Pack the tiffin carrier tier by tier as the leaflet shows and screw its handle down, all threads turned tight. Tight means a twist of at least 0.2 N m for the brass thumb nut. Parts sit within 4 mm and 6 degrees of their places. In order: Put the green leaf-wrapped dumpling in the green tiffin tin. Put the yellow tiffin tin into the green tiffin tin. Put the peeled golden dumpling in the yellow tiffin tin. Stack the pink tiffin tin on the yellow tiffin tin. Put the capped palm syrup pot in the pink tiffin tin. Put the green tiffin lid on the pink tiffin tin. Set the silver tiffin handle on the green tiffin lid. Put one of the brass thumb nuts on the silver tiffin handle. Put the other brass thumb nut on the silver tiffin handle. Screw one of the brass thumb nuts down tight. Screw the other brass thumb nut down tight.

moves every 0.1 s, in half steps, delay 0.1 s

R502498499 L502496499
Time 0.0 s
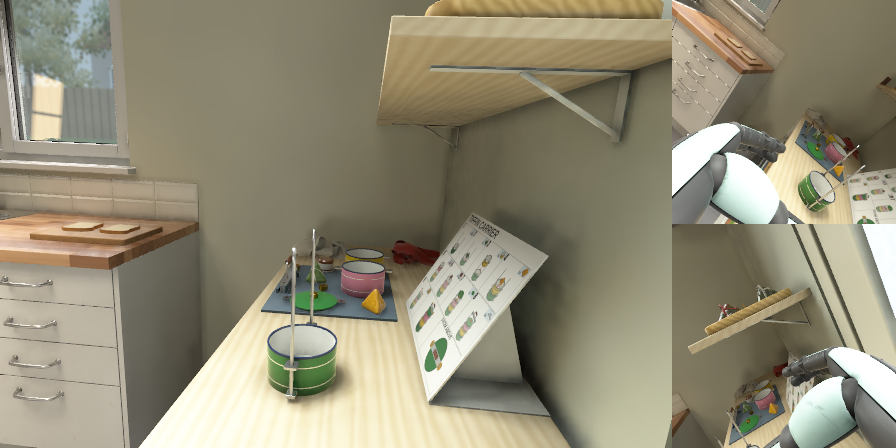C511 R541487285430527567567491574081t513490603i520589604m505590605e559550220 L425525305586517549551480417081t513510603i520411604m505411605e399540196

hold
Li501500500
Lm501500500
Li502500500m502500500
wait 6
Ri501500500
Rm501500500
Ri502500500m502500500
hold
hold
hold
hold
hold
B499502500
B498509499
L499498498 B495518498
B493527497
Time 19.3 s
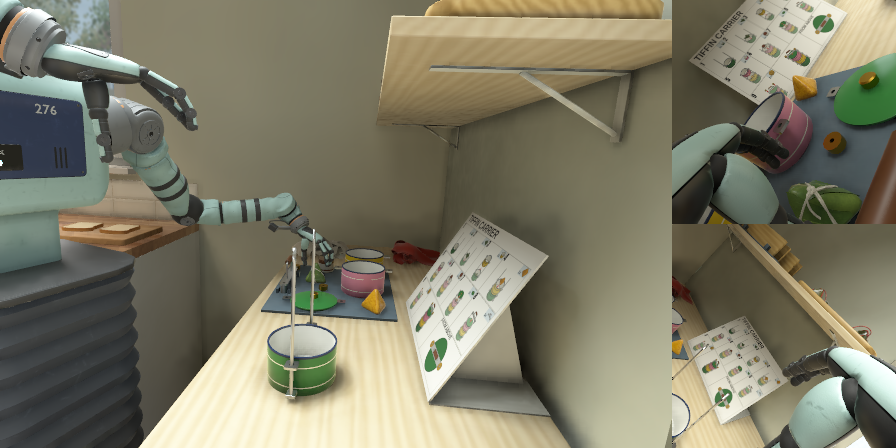C511 R444498362538591519581458540081t513490603i520589604m505590605e378495282 L488582522516598492413518546069t513501605i520420605m505420605e394544513

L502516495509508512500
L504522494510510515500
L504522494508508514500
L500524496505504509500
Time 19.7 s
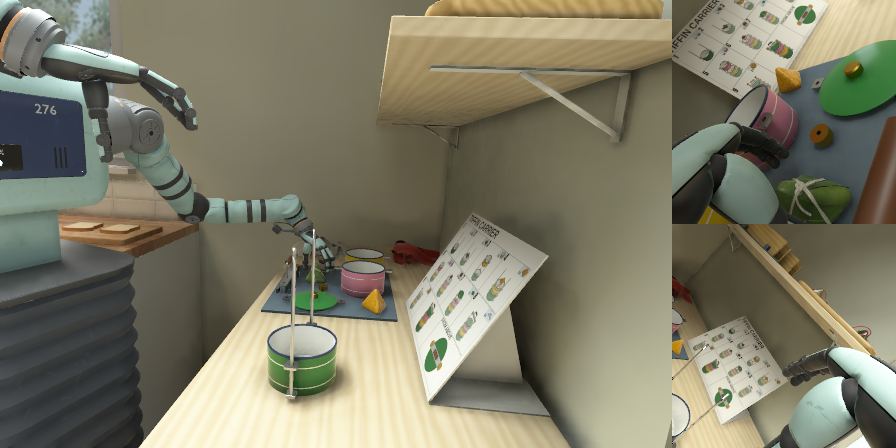C511 R444498362538591519581458540081t513490603i520589604m505590605e378495282 L489587521506600497415507552069t513501605i520420605m505420605e398543514

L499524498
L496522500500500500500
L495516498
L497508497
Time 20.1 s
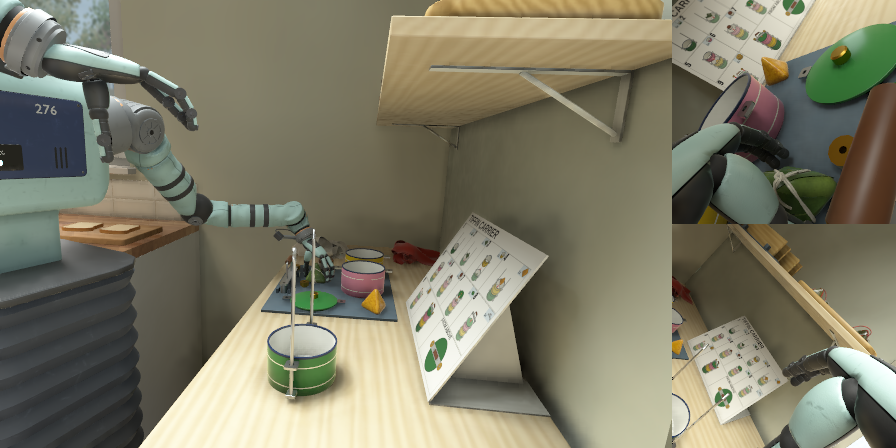C511 R444498362538591519581458540081t513490603i520589604m505590605e378495282 L489593521504600498415504553069t513501605i520420605m505420605e401543513

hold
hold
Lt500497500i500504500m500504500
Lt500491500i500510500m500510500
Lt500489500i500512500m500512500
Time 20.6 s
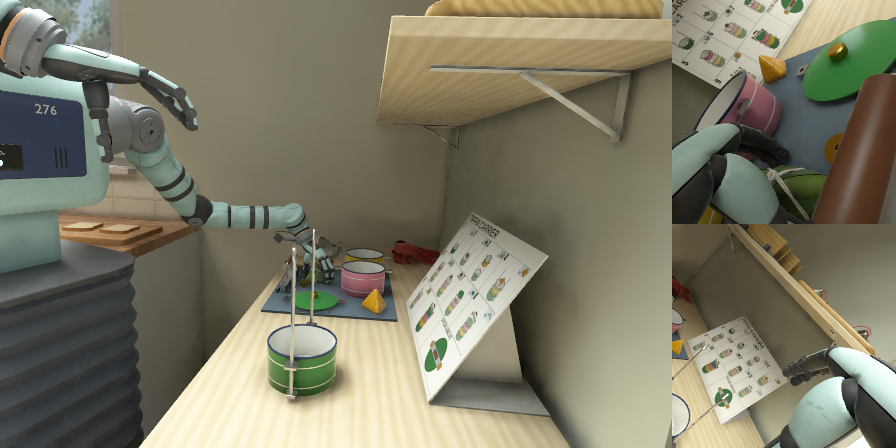C511 R444498362538591519581458540081t513490603i520589604m505590605e378495282 L489594521504600498415504552066t513500605i520422605m505422605e401544512

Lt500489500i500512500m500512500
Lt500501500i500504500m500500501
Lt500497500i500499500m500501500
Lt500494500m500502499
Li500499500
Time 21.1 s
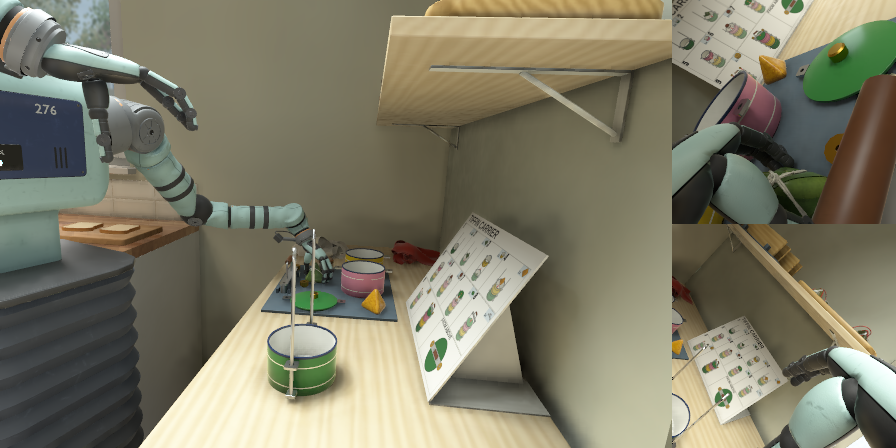C511 R444498362538591519581458540081t513490603i520589604m505590605e378495282 L489594521504600498415504552052t513495605i520432605m505428606e401544512

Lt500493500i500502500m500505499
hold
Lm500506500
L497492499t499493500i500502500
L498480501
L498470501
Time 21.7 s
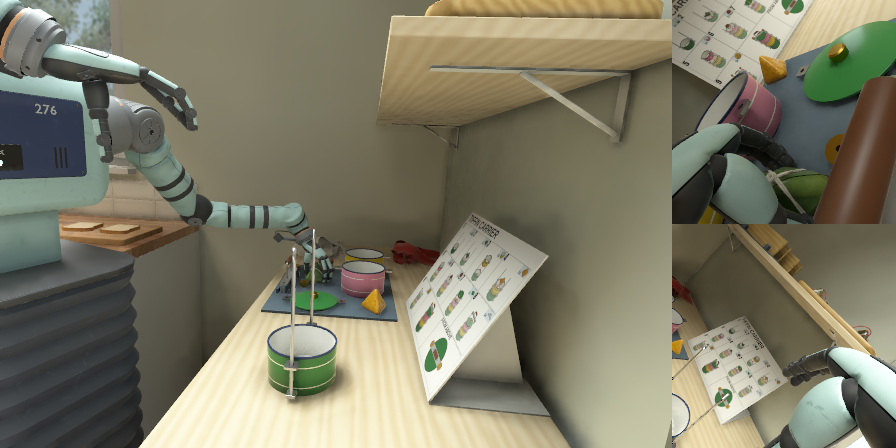C511 R444498362538591519581458540081t513490603i520589604m505590605e378495282 L489593521504600498415504552048t513492605i520433605m505430605e401544512

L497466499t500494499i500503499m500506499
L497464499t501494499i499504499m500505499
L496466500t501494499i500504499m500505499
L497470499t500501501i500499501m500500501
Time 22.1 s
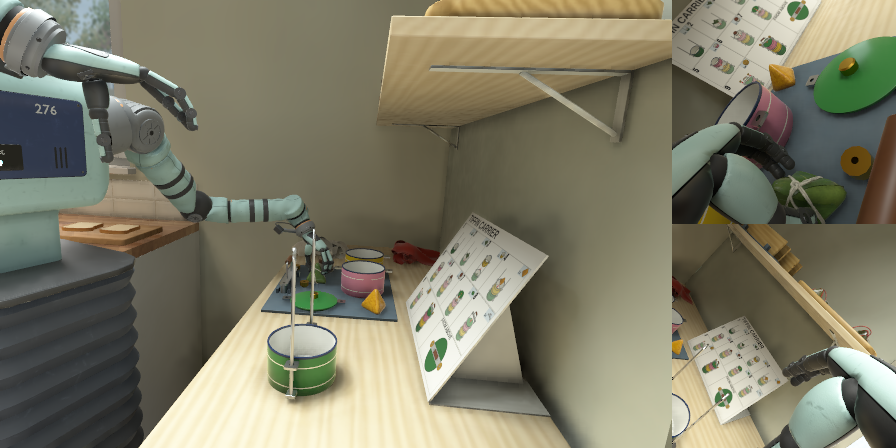C511 R444498362538591519581458540081t513490603i520589604m505590605e378495282 L489587521504600498415504552036t513485604i520436605m505436604e400541515

L497482499t500501501i500499501m500499501
L497492499t500496499i500502500m500501500
Lt500499500i500501500m500501500
Lt500497500i500501500m500502500
